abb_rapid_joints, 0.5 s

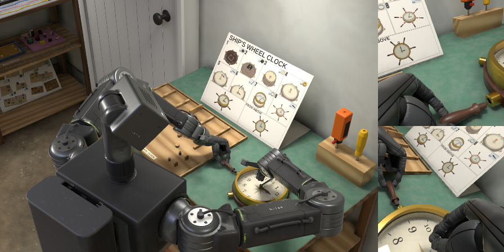R joints 87 42 -106 101 57 -39 61, 561 -93 863, -5 20 -98, 95 31 1, 0, tips 14 41 103, 20 45 105, 5 40 102, -8 36 47, -18 35 43. L joints 99 23 -143 81 57 3 96, 601 71 818, -12 -47 -87, -97 25 0, 5, tips 13 -26 105, 13 -49 106, 6 -37 56, -8 -35 50, -18 -34 46. Torso joints 687. Base. Camera -530 -652 2054, 61 48 -63, 61 -79 -1
T_ROB_R: MoveAbsJ [86.5,42.1,-106.0,100.5,57.2,-39.3,61.2], vmax, fine, tool0;
T_ROB_R: g_MoveTo 0.0;
T_ROB_R: Set_thumb [13.6,41.0,103.0];
T_ROB_R: Set_index [20.3,45.3,105.1];
T_ROB_R: Set_middle [4.7,40.3,102.4];
T_ROB_R: Set_ring [-8.1,36.0,47.3];
T_ROB_R: Set_little [-18.5,35.2,43.1];
T_ROB_L: MoveAbsJ [99.1,23.2,-142.9,80.8,57.1,2.8,95.6], vmax, fine, tool0;
T_ROB_L: g_MoveTo 4.7;
T_ROB_L: Set_thumb [13.3,-25.9,104.6];
T_ROB_L: Set_index [13.4,-49.2,105.5];
T_ROB_L: Set_middle [5.6,-37.2,56.4];
T_ROB_L: Set_ring [-8.0,-35.0,50.2];
T_ROB_L: Set_little [-18.3,-34.1,45.5];
Set_torso [686.8];
Set_base [0.0,0.0,0.0];

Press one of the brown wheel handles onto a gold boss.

T_ROB_R: MoveAbsJ [85.8,42.2,-106.4,100.2,57.0,-39.0,61.3], vmax, fine, tool0;
T_ROB_R: g_MoveTo 0.4;
T_ROB_R: Set_thumb [14.2,51.8,98.5];
T_ROB_R: Set_index [18.5,38.4,102.9];
T_ROB_R: Set_middle [4.7,35.3,102.1];
T_ROB_R: Set_ring [-9.1,36.0,47.3];
T_ROB_R: Set_little [-17.5,35.2,43.1];
T_ROB_L: MoveAbsJ [97.3,23.5,-141.0,80.0,57.6,3.7,95.5], vmax, fine, tool0;
T_ROB_L: g_MoveTo 0.0;
T_ROB_L: Set_thumb [13.9,-31.6,103.3];
T_ROB_L: Set_index [14.2,-43.4,103.8];
T_ROB_L: Set_middle [5.6,-37.2,56.0];
T_ROB_L: Set_ring [-8.0,-35.1,49.6];
T_ROB_L: Set_little [-18.0,-34.0,45.0];
